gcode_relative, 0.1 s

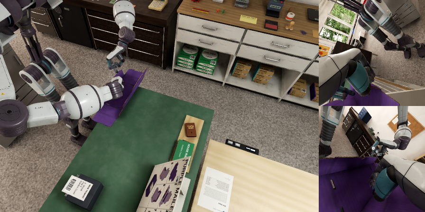R 523 7 887, 11 29 -95, -51 84 19, 0, tips 29 55 100, 26 60 154, 9 54 93. L 401 166 879, 32 -37 -88, 75 67 -1, 0, tips 30 -54 100, 26 -60 154, 8 -55 93. Base. Camera 1019 -703 1879, -19 56 -81, 93 36 3

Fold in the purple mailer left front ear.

T1 G91 G1 X0.1 Y0.0 Z-2.3 A0.2 B-0.1 C0.0 S0.0
T2 G91 G1 X1.0 Y-0.3 Z-0.3 A-0.5 B-0.3 C0.3 S0.0
